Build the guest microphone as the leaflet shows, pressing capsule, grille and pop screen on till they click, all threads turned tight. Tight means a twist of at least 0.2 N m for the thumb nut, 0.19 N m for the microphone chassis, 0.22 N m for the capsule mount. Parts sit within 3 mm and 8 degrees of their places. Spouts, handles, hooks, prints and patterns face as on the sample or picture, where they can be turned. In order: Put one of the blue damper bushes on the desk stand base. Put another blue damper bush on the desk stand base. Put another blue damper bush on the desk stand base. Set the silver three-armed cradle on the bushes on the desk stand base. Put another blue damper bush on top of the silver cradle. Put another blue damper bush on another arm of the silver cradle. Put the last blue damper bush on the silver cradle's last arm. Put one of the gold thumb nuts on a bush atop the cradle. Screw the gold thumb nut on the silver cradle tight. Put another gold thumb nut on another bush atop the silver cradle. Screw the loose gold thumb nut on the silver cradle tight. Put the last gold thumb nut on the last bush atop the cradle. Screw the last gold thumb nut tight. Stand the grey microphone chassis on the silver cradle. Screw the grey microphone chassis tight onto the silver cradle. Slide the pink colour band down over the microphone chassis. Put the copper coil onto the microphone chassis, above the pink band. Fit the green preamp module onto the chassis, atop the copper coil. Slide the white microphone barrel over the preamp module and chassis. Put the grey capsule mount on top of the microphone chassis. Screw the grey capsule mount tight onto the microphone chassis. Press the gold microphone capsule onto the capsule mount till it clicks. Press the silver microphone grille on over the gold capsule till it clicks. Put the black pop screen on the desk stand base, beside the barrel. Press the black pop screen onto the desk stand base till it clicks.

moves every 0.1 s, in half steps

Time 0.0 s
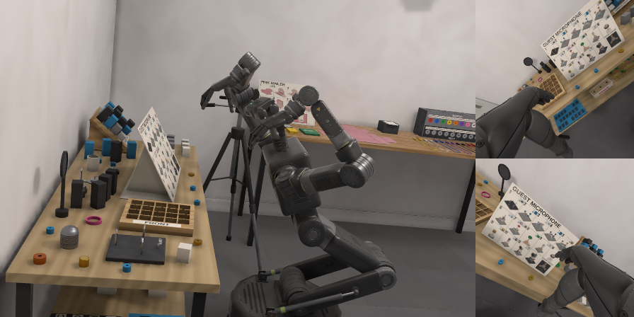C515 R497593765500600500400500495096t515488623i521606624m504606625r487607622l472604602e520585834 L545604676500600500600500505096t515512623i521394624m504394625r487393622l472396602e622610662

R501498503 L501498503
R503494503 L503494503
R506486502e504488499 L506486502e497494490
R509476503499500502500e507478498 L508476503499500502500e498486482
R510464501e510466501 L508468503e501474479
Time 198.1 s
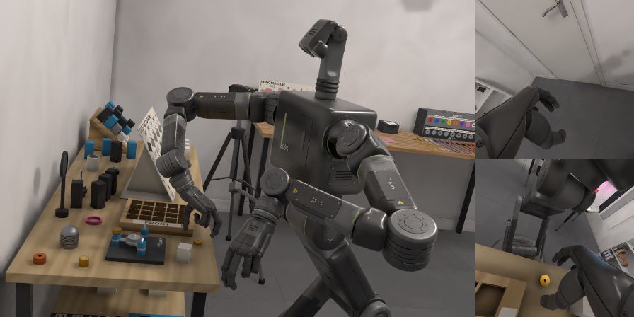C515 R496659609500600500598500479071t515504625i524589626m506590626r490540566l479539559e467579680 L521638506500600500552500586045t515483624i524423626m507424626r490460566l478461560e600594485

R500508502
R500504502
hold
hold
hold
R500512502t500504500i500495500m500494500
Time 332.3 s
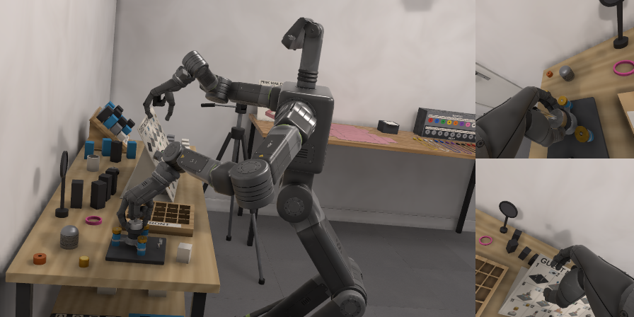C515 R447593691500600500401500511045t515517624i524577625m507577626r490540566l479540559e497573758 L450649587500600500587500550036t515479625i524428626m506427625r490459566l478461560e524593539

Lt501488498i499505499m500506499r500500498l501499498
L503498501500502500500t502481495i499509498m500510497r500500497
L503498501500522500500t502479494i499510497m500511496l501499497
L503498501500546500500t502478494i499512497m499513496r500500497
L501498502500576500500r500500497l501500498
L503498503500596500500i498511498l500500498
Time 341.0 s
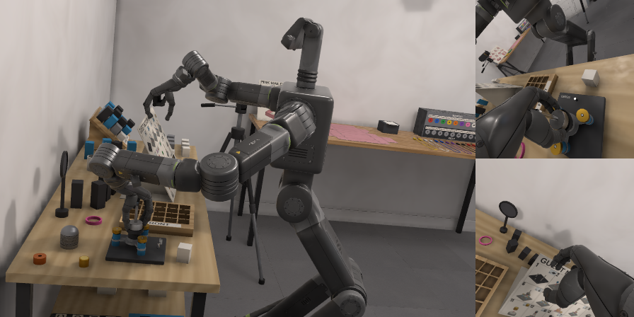C515 R447593691500600500401500511045t515517624i524577625m507577626r490540566l479540559e497573759 L450649587500600501439501421038t515483625i524430625m506429626r490457556l478458551e504596552

L504498498498400501500t501501500i500497500m500496500
L504498498498388501500t501503500i500495500m500494500
L502498499500386500500t500502500i500495500m500496500r500500503l500501501
L500498500500388500500t499500500m500498500r500502506l501502505
L500496500500392500500r500501504l500502504
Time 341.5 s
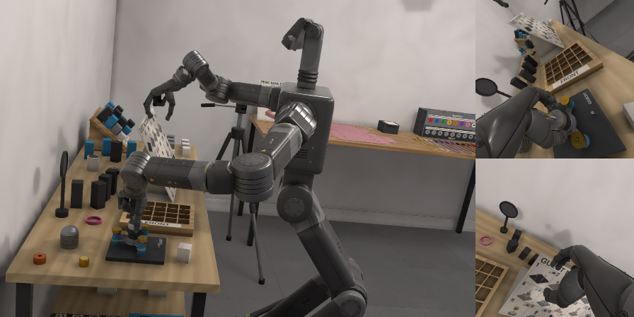C515 R447593691500600500401500511045t515517624i524577625m507577626r490540566l479540559e497574759 L451650587501600500530499405046t516485625i524424625m506423626r490458560l478460554e524589538

L501496502501402502500r500502505l501501506
L503496501499414503500t500499500
L503496501501426502500r500502503l501500503
L501496502501434502500r500500502
L501498502500438500500r500500502l500500501
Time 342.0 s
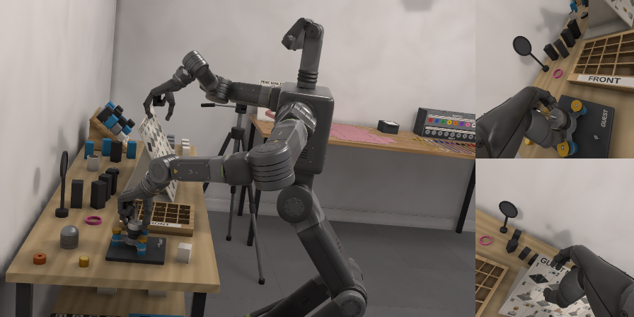C515 R447593691500600500401500511045t515517624i524577625m507577626r490540566l479540559e497574759 L450650587500600500585500447045t515484625i524424625m506423626r490460565l479460559e533579533

L501498502500436500500
L503498501500430500500
L501496502501422502500
L501496502498408501500e472542516
L500496500498398501500
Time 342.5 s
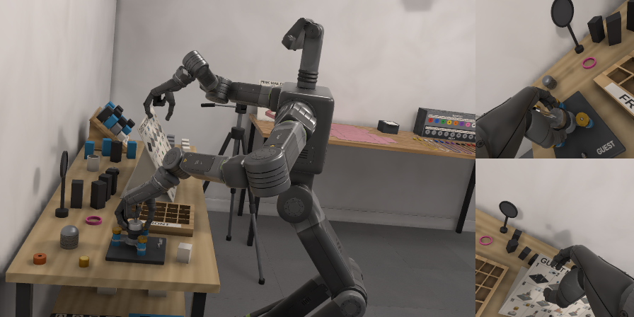C515 R447593691500600500401500511045t515517624i524577625m507577626r490540566l479540559e497574759 L451650586501600500600499504045t515484625i524424625m506423626r490460566l479460559e531583534

L498496501498408501500
L501498502500428500500
L503498501500458500500
L503496501498482501500
hold
